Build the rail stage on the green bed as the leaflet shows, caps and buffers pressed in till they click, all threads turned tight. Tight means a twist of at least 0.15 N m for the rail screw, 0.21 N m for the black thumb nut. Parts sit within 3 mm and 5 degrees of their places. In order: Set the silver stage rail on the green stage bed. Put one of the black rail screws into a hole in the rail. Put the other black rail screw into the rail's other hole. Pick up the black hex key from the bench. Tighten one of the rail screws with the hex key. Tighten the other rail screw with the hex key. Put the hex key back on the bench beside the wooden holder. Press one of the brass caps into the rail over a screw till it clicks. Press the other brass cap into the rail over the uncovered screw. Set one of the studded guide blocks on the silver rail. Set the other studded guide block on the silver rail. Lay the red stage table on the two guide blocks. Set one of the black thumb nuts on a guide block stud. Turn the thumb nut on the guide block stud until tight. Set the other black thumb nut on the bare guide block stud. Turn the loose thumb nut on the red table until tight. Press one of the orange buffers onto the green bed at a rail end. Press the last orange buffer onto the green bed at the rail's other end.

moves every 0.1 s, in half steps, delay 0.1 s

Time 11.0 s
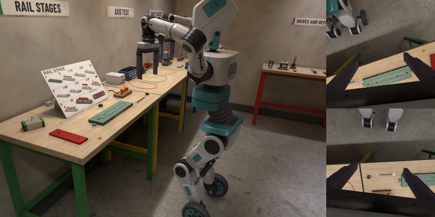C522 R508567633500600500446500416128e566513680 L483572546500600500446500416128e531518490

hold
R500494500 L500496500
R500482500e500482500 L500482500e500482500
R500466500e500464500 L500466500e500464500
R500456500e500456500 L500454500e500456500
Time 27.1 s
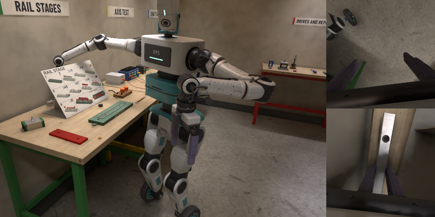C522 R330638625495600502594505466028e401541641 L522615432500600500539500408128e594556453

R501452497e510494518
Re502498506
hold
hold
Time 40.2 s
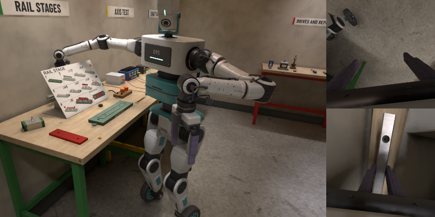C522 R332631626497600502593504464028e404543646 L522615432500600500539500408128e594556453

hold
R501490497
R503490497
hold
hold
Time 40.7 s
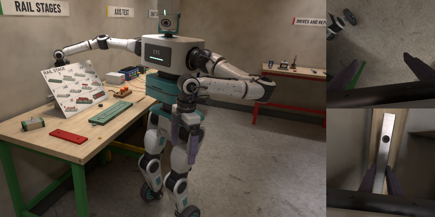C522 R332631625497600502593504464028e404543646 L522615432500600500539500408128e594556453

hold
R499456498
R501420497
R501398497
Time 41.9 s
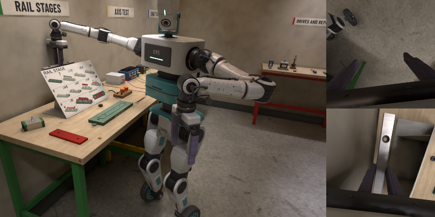C522 R332582625497600502593504463028e405533646 L522615432500600500539500408128e594556453

R524402475e500468485
R546428455e509484505
R565456433e512502519
R575482427e515510524
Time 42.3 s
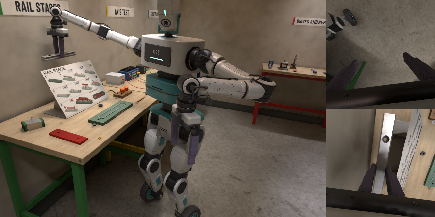C522 R339565618496600502593505463028e405527644 L522615432500600500539500408128e594556453

R578500423
R579514425
R577524426
R574530428
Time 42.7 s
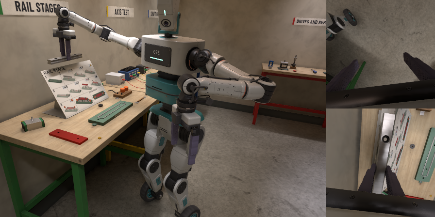C522 R356567602496600502593505463028e407530648 L522615432500600500539500408128e594556453

R574536429498498496500
R573540430
R573542430e495500493
R573542430497500497500e492494486
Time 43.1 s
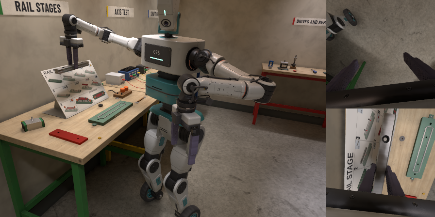C522 R371577586497600502593504464028e407533649 L522615432500600500539500408128e594556453

R573542430e489490479
R571542431e485488469
R571542431e482486462
R571542431e479486457
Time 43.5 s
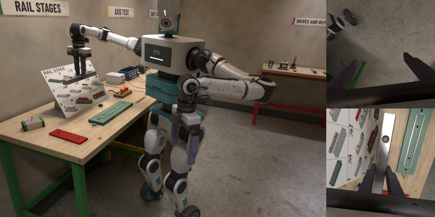C522 R386588571497600501593503463028e404531644 L522615432500600500539500408128e594556453

R573542432498500496500e478484444
R573542430e477486436
R571542431e479486429
R571542431e480488422
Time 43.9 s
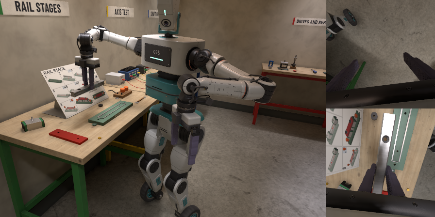C522 R401599556498600501593502463028e399528633 L522615432500600500539500408128e594556453

R572542433498500496500e483494418
R572542433e487498412
R569544436e492504408
R554546449e495508426
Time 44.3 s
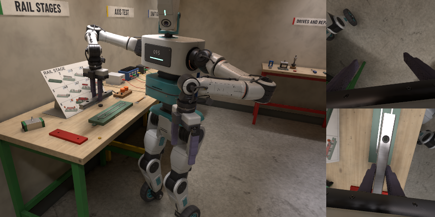C522 R416610542499600501593501463028e395526614 L522615432500600500539500408128e594556453

R535544466e497518447
R517532484e498514475
R505516496e499510492
R500502500e500502500
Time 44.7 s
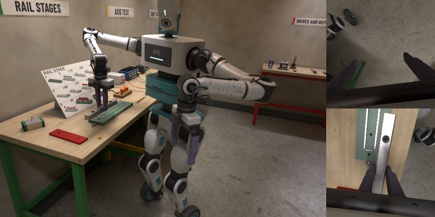C522 R423620535500600500593501463028e394530601 L522615432500600500539500408128e594556453

Re501496502
hold
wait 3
R501494502
hold
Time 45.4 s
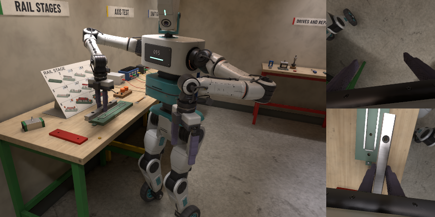C522 R423620535500600500593500463028e394530601 L522615432500600500539500408128e594556453

hold
hold
B500500498
B500500490
B500500479
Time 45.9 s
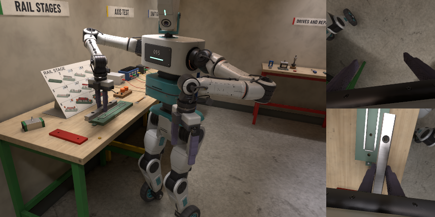C522 R422620536500600500593500463028e394530601 L522615432500600500539500408128e594556453

R501492502 B500500468
L498500501 B500500459
R501492502 B500500450
B500500442
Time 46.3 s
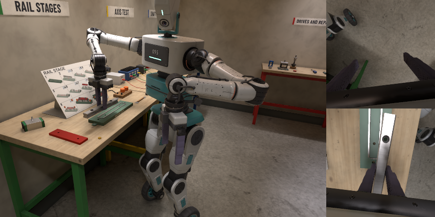C522 R420620545500600500589500455028e398530613 L509615433500600500530500405128e583557447

R501492502 B500500435
B500500430
L500498500 B500500426
B500500423
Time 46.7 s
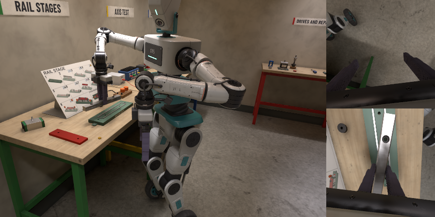C522 R417621565500600500579500438028e408530636 L482616438500600500511500401128e557557437

B500500422
L501500502 B500500423
B500500426
R500492500 B500500430
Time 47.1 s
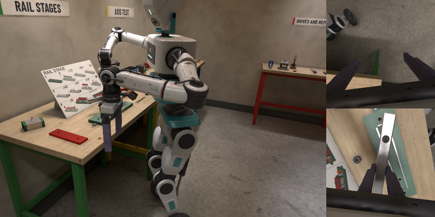C522 R418621590500600500562500421028e427530661 L452615451500600500487500401128e524557432

B500500435
B500500441
B500500448
L501500497 B500500457
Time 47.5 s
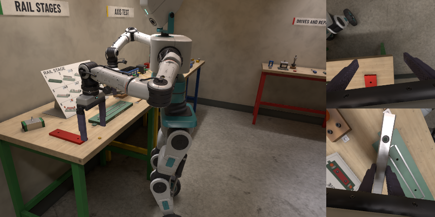C522 R425621611500600500544500410028e448530678 L429615467500600500467500406128e496557435

R501490497 B500500467
B500500478
L504500498 B500500489
R499492498 L503500497
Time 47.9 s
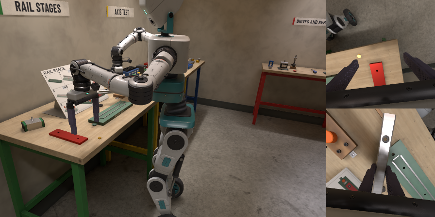C522 R430620621500600500534500406028e460530686 L418615477500600500457500410128e482557438

hold
hold
hold
hold
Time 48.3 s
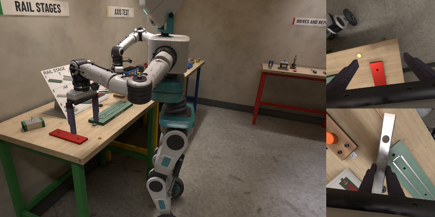C522 R429620621500600500534500406028e460530686 L418615478500600500457500410128e481556438

R506492474500472500500
R512492445500444500500
R514494431500430500500
R513494434498426501500e464500450
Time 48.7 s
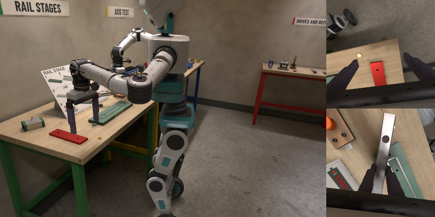C522 R431621613500600501559500419028e456531682 L418615478500600500457500410128e481556438

R512494441498424501500e470494454
R511494448498430501500e475500461
R509502455500458500500e476506464
R509510464e480508469
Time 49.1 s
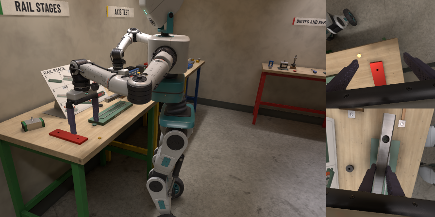C522 R433621601500600500592500462028e449531672 L418615478500600500457500410128e481556438

R507514480498500501500e490508481
R502512495498500501500e497506493
R500502500e500502500
Re500500500
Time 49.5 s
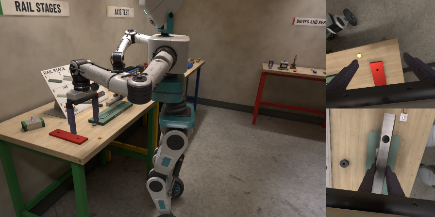C522 R434626597500600500593500464028e446534667 L418616478500600500457500410128e481556438

R502492499
hold
R499494498
R490500476
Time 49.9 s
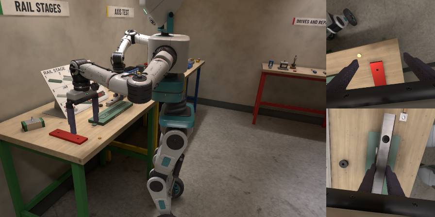C522 R434626597500600500593500463028e446534667 L418615478500600500457500410128e482556438

R483510455e478510453
R480516441e474514439
R479520439e476516434
R478516444e481514441
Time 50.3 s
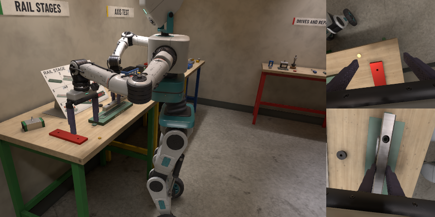C522 R430630587500600500593500463028e442537659 L418616477500600500457500410128e482556438

R483514455
R491514473
R499514492
R500504500
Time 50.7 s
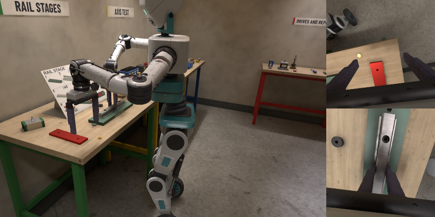C522 R427635579500600500593500463028e438541648 L418616477500600500457500410128e481556438

hold
hold
R501500502500500500516
hold
hold
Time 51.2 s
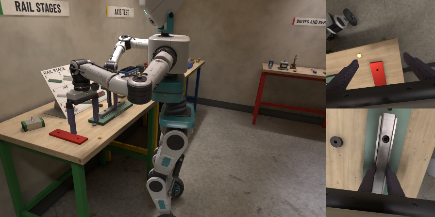C522 R427637579500600500593500464028e438542648 L418615478500600500457500410128e481556438

hold
hold
hold
R500486500
R500460500
